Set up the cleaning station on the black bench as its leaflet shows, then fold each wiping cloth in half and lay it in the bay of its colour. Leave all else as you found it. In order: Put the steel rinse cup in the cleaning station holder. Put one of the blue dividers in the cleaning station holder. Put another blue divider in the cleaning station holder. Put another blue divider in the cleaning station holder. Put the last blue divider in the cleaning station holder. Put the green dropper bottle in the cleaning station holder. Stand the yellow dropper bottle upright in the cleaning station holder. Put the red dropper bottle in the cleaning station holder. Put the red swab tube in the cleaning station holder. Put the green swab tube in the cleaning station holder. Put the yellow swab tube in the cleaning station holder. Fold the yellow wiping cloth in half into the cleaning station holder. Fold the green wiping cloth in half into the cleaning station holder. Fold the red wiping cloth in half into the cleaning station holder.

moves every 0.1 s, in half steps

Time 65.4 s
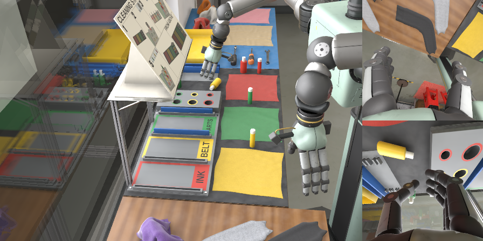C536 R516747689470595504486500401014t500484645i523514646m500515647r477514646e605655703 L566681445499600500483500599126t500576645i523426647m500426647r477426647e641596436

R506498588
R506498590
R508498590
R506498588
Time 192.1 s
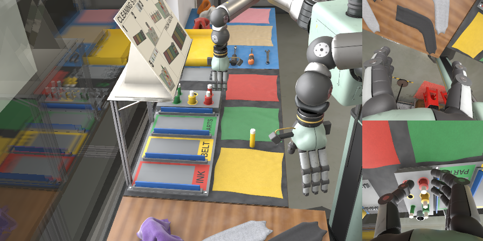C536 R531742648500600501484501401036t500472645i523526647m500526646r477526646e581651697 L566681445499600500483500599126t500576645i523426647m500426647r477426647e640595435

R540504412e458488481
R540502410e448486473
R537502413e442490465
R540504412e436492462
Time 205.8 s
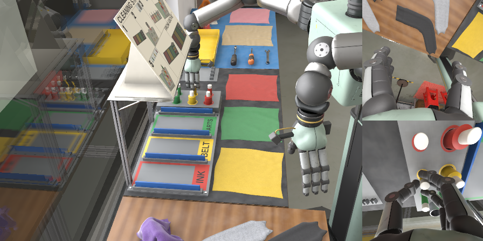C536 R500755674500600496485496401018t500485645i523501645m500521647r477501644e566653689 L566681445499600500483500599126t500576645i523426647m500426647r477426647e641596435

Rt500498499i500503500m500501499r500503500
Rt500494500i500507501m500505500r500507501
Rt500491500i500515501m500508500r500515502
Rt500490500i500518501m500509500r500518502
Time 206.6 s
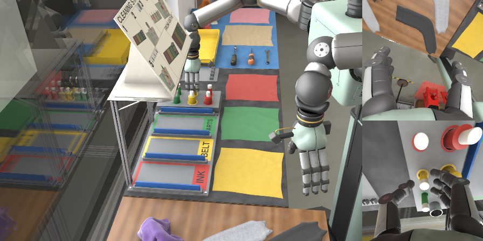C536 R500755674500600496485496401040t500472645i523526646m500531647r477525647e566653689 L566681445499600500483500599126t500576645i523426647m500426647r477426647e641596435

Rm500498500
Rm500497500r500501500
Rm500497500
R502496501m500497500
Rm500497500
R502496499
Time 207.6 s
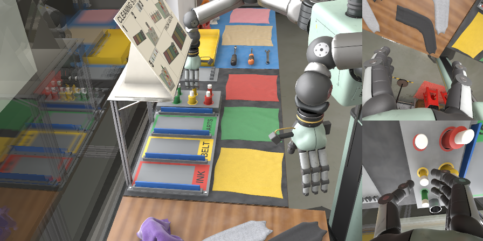C536 R500751675499600496485496401036t500472645i523526646m500526647r477526647e567652689 L566681445499600500483500599126t500576645i523426647m500426647r477426647e641596435

R506452502
R508464502
R504482499
hold
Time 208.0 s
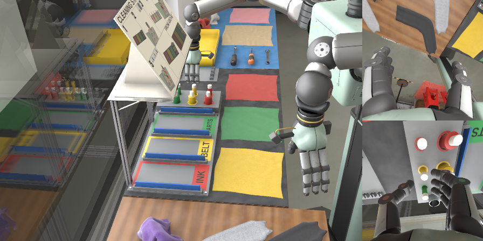C536 R501745675499600496485496401036t500472645i523526646m500526647r477526647e569650691 L567681445499600500483500599126t500576645i523426647m500426647r477426647e641596435

hold
R504496499
R523488501502500499500
R542482500506502500500
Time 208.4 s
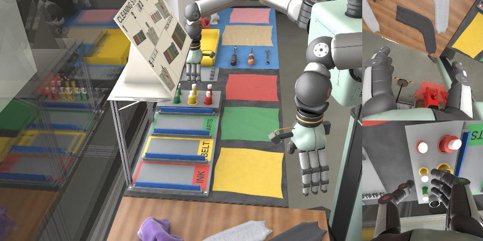C536 R504743675500600497485497401036t500472645i523526646m500526647r477526647e570650691 L566681445499600500483500599126t500576645i523426647m500426647r477426647e641596435

R565480493506502500500
R582482484504500499500
R585490470502500499500
R579498455
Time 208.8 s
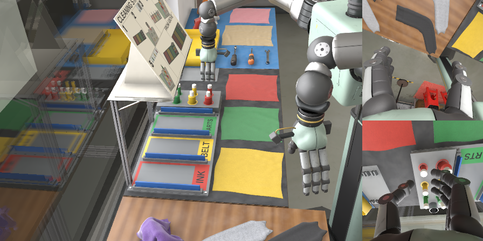C536 R520741670500600500484500401036t500472645i523526646m500526647r477526647e583651698 L567681445499600500483500599126t500576645i523426647m500426647r477426647e641596435

R565502438
R555504425
R544504417
R540506410
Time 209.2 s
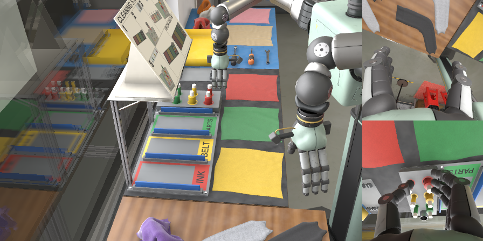C536 R531742653500600500484500401036t500472645i523526646m500526647r477526647e584652698 L566681445499600500483500599126t500576645i523426647m500426647r477426647e640595435

R537506407500500500500e452488479 Le498500499
R535506406
R535504406
R535506406
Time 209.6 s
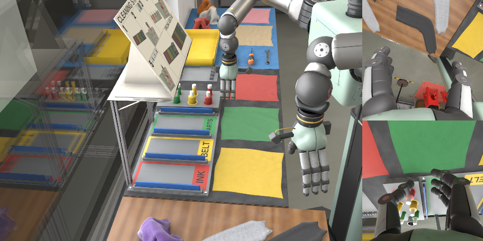C536 R539743632500600501484501401036t500472645i523526646m500526647r477526647e573650693 L566681445499600500483500599126t500576645i523426647m500426647r477426647e640595435

R531504405500498500500
R525502405500496500500e416486439
R517504403498492499500e413472423
R507502404499490502500e415472415
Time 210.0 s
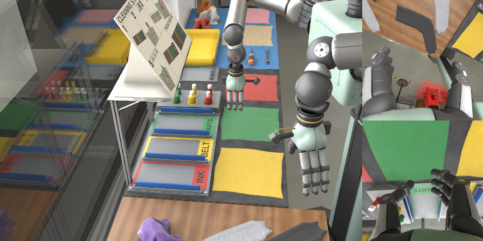C536 R543744611500600501489501401036t500472645i523526646m500526647r477526647e555647680 L566681445499600500483500599126t500576645i523426647m500426647r477426647e640595435

R503500401499490504500e421486404
R501502400499488504500e429492405
R499502401499488502500
R496500403499488502500
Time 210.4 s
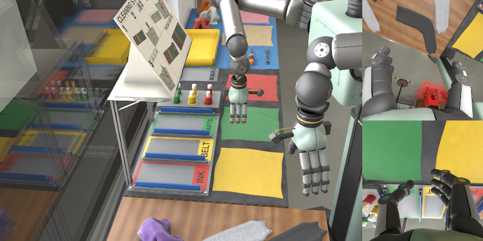C536 R542745589497600501497501400036t500472645i523526646m500526647r477526647e538644657 L567681444499600500483500599126t500576645i523426647m500426647r477426647e641595435

R496502403499488504500e456480390
R494500404498486506500e466476391
R485498405498486506500e476488403
R478498408496486507500e484498416
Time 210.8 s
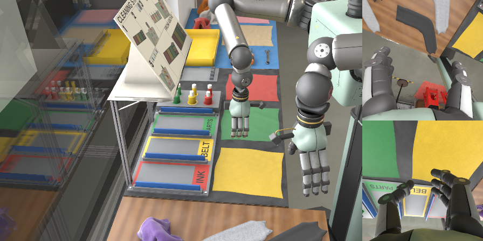C536 R539745568493600500507501400036t500472645i523526646m500526647r477526647e530641633 L567681444499600500483500599126t500576645i523426647m500426647r477426647e641596435

R470498413497486510500e489500419
R463496415497486510500e494498425
R460496412497486510500
R461496415496486511500
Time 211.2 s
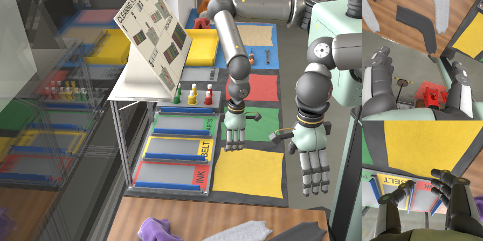C536 R530745548487599498518500402036t500472645i523526646m500526647r477526647e529641616 L567681444499600500483500599126t500576645i523426647m500426647r477426647e641596435

R461496415496484511500
R461496415496484511500
R461496415496486511500
R464496420496486511500
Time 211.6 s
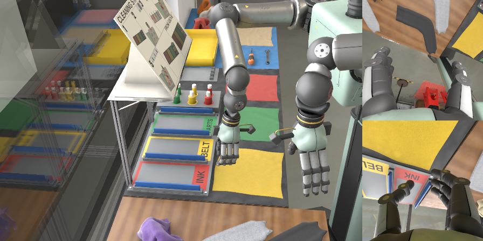C536 R520744529479598494529500404036t500472645i523526646m500526647r477526647e530642600 L567682444499600500483500599126t500576645i523426647m500426647r477426647e641596435

R470496434495488509500
R480498456496492505500
R489498480
hold
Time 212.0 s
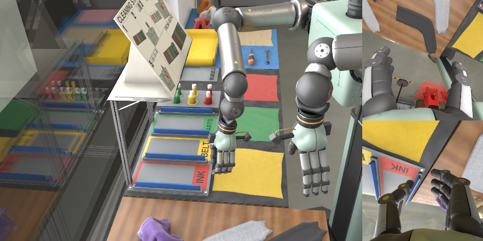C536 R516744520476597492534500406036t500472645i523526646m500526647r477526647e532643592 L567682444499600500483500599126t500576645i523426647m500426647r477426647e641595435

R503498503499500502500
R503498503
hold
B495504494
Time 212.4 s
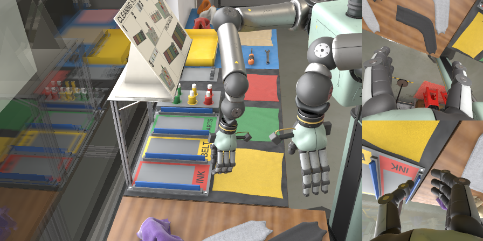C536 R516744520476597492534500406036t500472645i523526646m500526647r477526647e532643592 L567681444499600500483500599126t500576645i523426647m500426647r477426647e641595435

B486510483
B476517471
B468523461
R508494500 B460529452
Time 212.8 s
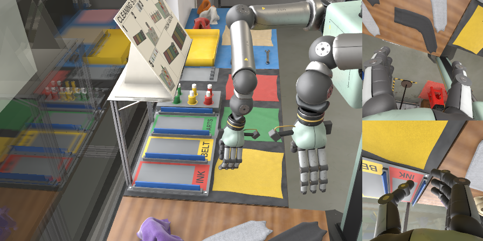C536 R525744527475597494524500403036t500472645i523526646m500526647r477526647e545643596 L568681446499600500493500600126t500576645i523426647m500426647r477426647e641596430

B454534445
B451537441
B450539437
B449539436
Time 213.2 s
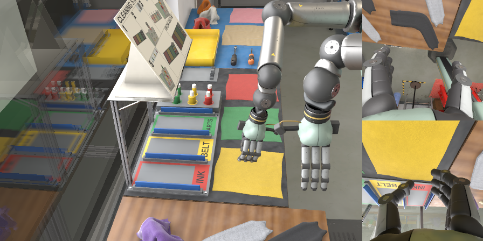C536 R545744535474597499506500400036t500472645i523526646m500526647r477526647e576643600 L572681448499600501512500599126t500576645i523426647m500426647r477426647e641596420

B451538438
B455534444
B460530450
B466524459
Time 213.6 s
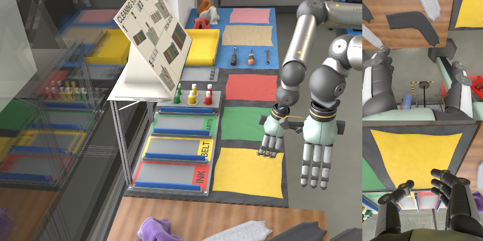C536 R563744540474597503490500401036t500472645i523526646m500526647r477526647e606643598 L575681450499600501528499596126t500576645i523426647m500426647r477426647e638595411

B473519468
B483512479
hold
hold
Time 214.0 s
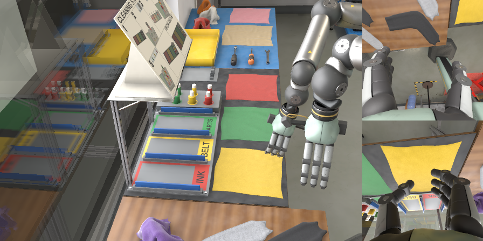C536 R569744541474597504485500401036t500472645i523526646m500526647r477526647e617643597 L576681450499600501533499594126t500576645i523426647m500426647r477426647e636595407

hold
hold
hold
hold
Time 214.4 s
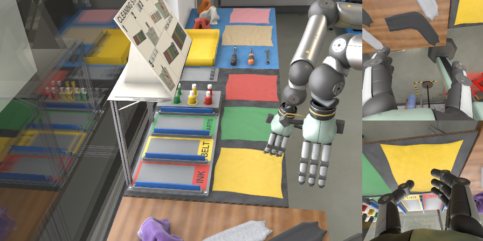C536 R568744542475597504485500401036t500472645i523526646m500526647r477526647e617643597 L576681451500600501533500594126t500576645i523426647m500426647r477426647e636596407

hold
hold
hold
hold
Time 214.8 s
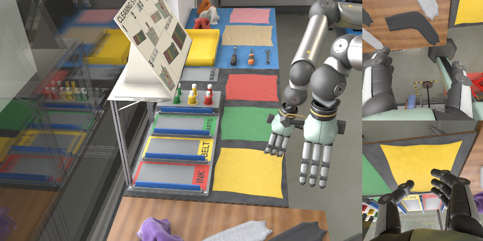C536 R568744541475597504485500401036t500472645i523526646m500526647r477526647e617643597 L576682450500600501533500594126t500576645i523426647m500426647r477426647e636595407

hold
L504498499
L503498497502498501500
L502500494504496501500
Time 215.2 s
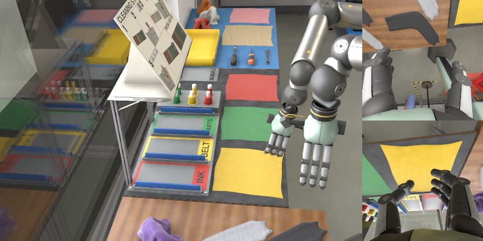C536 R568744541475597504485500401036t500472645i523526646m500526647r477526647e617643597 L576682450499600502532499595126t500576645i523426647m500426647r477426647e637596406

L500500492506492502500
L497502489508490502500
L496502486510490503500
L496506484512488502500
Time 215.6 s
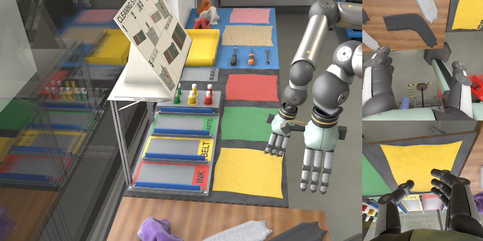C536 R568744541475597504485500401036t500472645i523526646m500526647r477526647e617643597 L574682447498600508525492597126t500576645i523426647m500426647r477426647e639600402

L496508484514486502500e512528474
L495512484516484503500
L494514486516482501500
L493520489519482500500
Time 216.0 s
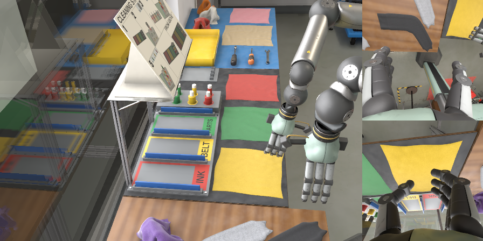C536 R568744541475597504485500401036t500472645i523526646m500526647r477526647e617643597 L572686444495598521513480597126t500576645i523426647m500426647r477426647e642608395

L492524493521484500500
L490528499521484498500e499566468
L489532507521484498500e492574470
L487536515522486496500e487576475
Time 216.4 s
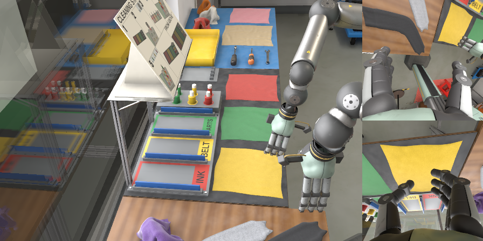C536 R568744541475597504485500401036t500472645i523526646m500526647r477526647e617643597 L569693444493593537501463593126t500576645i523426647m500426647r477426647e643623388

L486540525525490495500e481576481
L483542535523492494500e473578487
L481540547523492494500e466580494
L480538557521496492500e456578501
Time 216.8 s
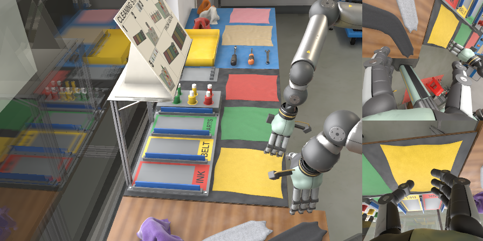C536 R568744541475597504485500401036t500472645i523526646m500526647r477526647e617643597 L565702453495585553493447585126t500576645i523426647m500426647r477426647e638639385

L481536569519500491500e446572511
L480534578517502493500e442566518
Re501500496 L480530586514504494500e437560527
L483524591511506493500e431550533
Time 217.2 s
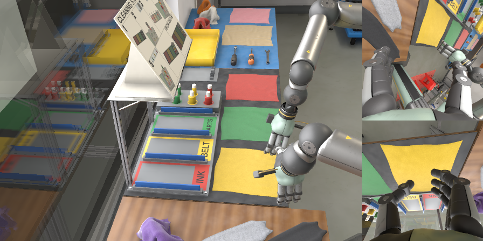C536 R568744541475597504485500401036t500472645i523526646m500526647r477526647e617643597 L560709471502578563491438578126t500576645i523426647m500426647r477426647e626654388

L483516597506510494500e423538545
L486512600503512497500e422524549
L486508598499512498500e424510556
L490504593496512499500e425500559
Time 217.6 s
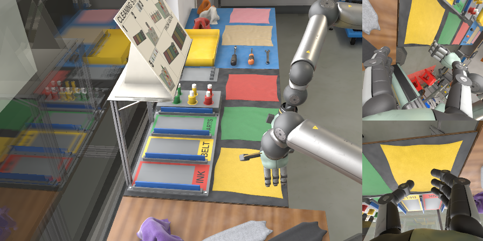C536 R568744541475597504485500401036t500472645i523526646m500526647r477526647e617643597 L556712492511577563496437578126t500576645i523426647m500426647r477426647e609659399

L491500589493512502500e429490562
L490498579488512505500e432478565
L488496572486512506500e437468569
L488496561483510507500e445458565
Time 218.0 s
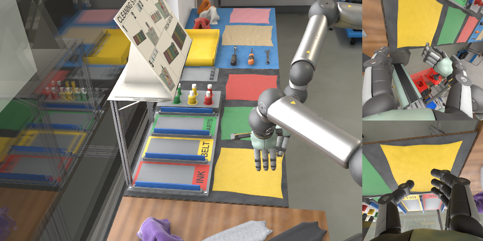C536 R568744541475597504485500401036t500472645i523526646m500526647r477526647e617643597 L553712509514583554506445583126t500576645i523426647m500426647r477426647e595654413

L484494552480510511500e452448567
L481492540479508512500e462446564
L476492530476504516500e469442566
L471490520476502518500e477440562
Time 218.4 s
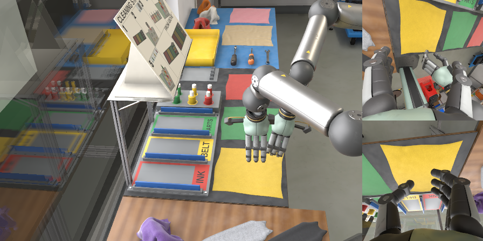C536 R568744541475597504485500401036t500472645i523526646m500526647r477526647e617643597 L548711516507592539515461591126t500576645i523426647m500426647r477426647e587642427

L467486511476500518500e482442559
L464486501478500518500e489440555
L462484495477498520500e495444551
L459478490479496521500e498448547
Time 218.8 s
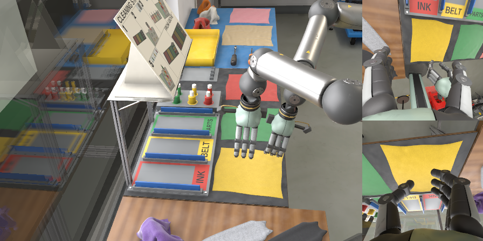C536 R568744541475597504485500401036t500472645i523526646m500526647r477526647e617643597 L539708516494597522518479596126t500576645i523426647m500426647r477426647e585629438

L462476488480496519500e502452542
L463474484482496517500e503458539
L467474484485496516500e505464533
L473474485487496515500e506468529
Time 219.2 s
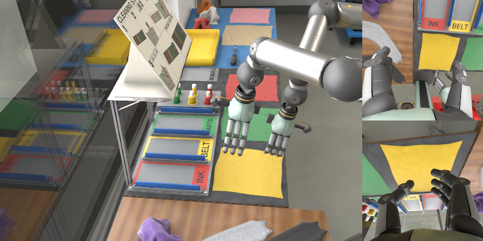C536 R568744541475597504485500401036t500472645i523526646m500526647r477526647e617643597 L530703512481598510516493598126t500576645i523426647m500426647r477426647e586620445

L477478487490496514500e504474526
L482482490491498510500e504482520
L491486495494500506500e501490517
L496490499e501494511
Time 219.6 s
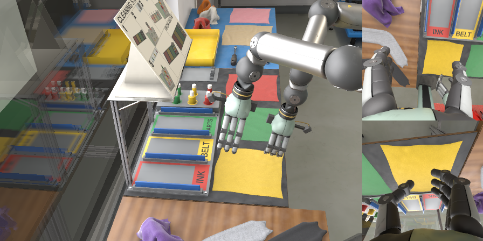C536 R568744541475597504485500401036t500472645i523526646m500526647r477526647e617643597 L526700510475597504515500599126t500576645i523426647m500426647r477426647e587615449

hold
hold
L504498501
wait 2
L508496502
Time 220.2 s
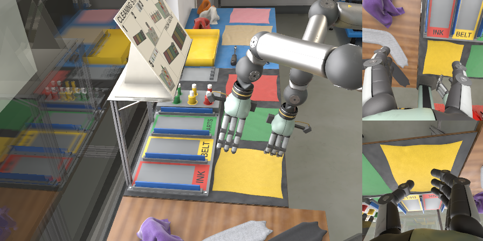C536 R568744541475597504485500401036t500472645i523526646m500526647r477526647e617643597 L526699510475597504515500599126t500576645i523426647m500426647r477426647e587614449

hold
hold
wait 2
L504502501
R504496501e501504498 L504508501e496512505
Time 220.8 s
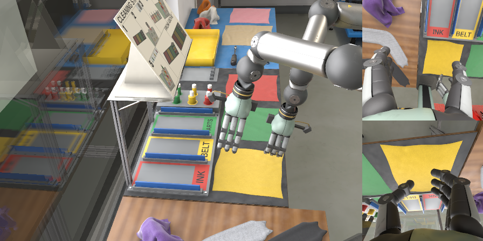C536 R568744541475597504485500401036t500472645i523526646m500526647r477526647e617643597 L526700510475597504515500599126t500576645i523426647m500426647r477426647e587614449

Re502506501 L504512501e498520506
Re502508501 L502516501e498524506
Re502510501 L502518501e498524506
Re502512501 L504524501e496528505
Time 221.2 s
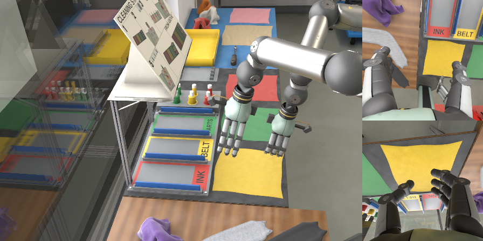C536 R568744541475597504485500401036t500472645i523526646m500526647r477526647e618644597 L526704510475597504515500599126t500576645i523426647m500426647r477426647e588619449

Re504514501 L504528501e496534505
Re504516501 L504532501e498536506
Re504518501 L504534501e498540506
Re506518502 L503536503e498542506
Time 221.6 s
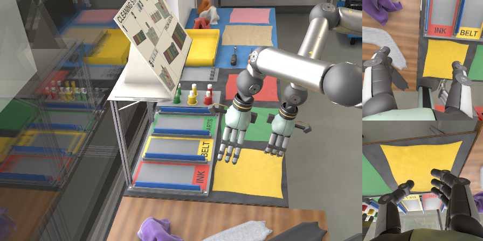C536 R568744541474597504485500401036t500472645i523526646m500526647r477526647e618647598 L526711510475597504515500599126t500576645i523426647m500426647r477426647e587626449

Re506518502 L502538501e498544506
Re506518502 L502538501e496544505
Re504520499 L504538501e496542505
Re504520499 L504542501e496544505
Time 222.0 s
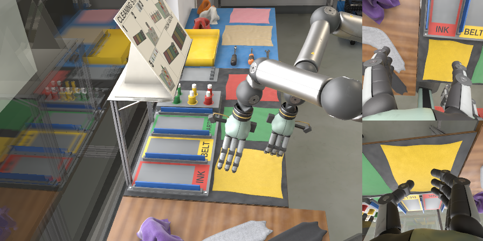C536 R568744541475597504485500401036t500472645i523526646m500526647r477526647e620651598 L526720510475597504515500599126t500576645i523426647m500426647r477426647e587635449

Re506520500 L504542501e496544505
Re506520500 L502542501e496544505
Re506520500 L502540501e496544505
Re507520498 L504538501e498542506
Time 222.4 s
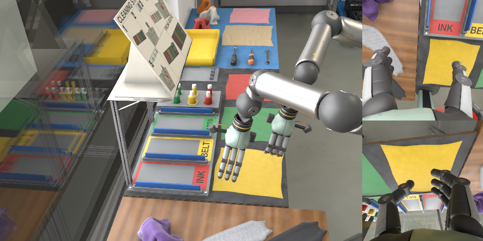C536 R568744541475597504485500401036t500472645i523526646m500526647r477526647e621655599 L526730510475597504515500599126t500576645i523426647m500426647r477426647e587644449

Re507520498 L504534501e498540506
Re507520498 L504532501e498542506
Re507518498 L502528501e498538506
Re505518497 L502526501e498532506
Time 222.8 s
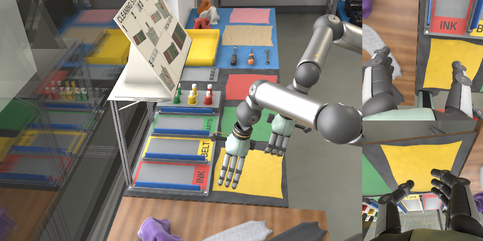C536 R568744541474597504485500401036t500472645i523526646m500526647r477526647e623659599 L526738510475597504515500599126t500576645i523426647m500426647r477426647e587653449

R504500501e505514497 L504522501e498526506
Re503512497 L504516501e498522506
L504514501e496518505
L501508502e496512505
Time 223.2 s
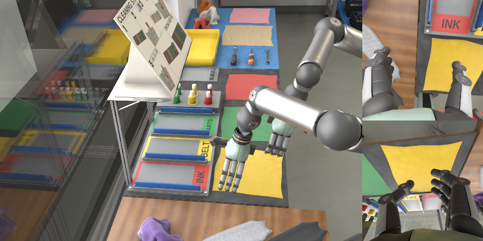C536 R568744541475597504484500401036t500472645i523526646m500526647r477526647e624661598 L526742510475597504515500599126t500576645i523426647m500426647r477426647e588657449

R501500502 L502504501e496508505
hold
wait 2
Li500498499r500498499
Li500491496r500491496
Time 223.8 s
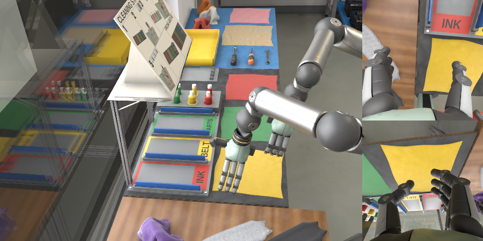C536 R568744541475597504484500401036t500472645i523526646m500526647r477526647e624661598 L526743510475597504515500599126t500576645i523426646m500426647r477426646e587658449

Li500483491r500483491
Li500481489r500481489
Li500481487r500481487
Li500486490r500486490
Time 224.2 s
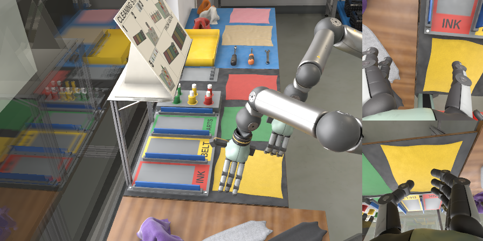C536 R568744541475597504484500401036t500472645i523526646m500526647r477526647e624661598 L526743510475597504515500599126t500576645i523405635m500426647r477405635e587658449

Li500492494r500492494
hold
hold
Rt500498501i500504501m500502501r500504501
Rt500486504i500517503m500514503r500517503
